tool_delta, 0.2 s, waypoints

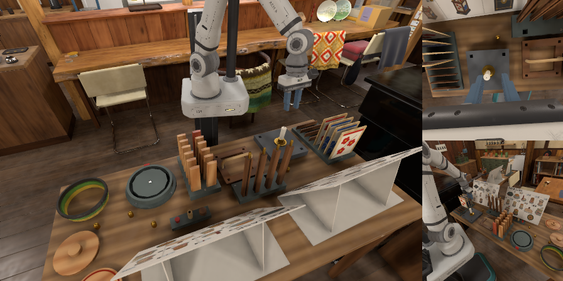R 296 437 676, 7 99 -15, -94 1 -35, 32. Base. Camera 693, -1 67 74, 100 2 0

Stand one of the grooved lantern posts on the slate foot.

R600567492500489500500 B500500500
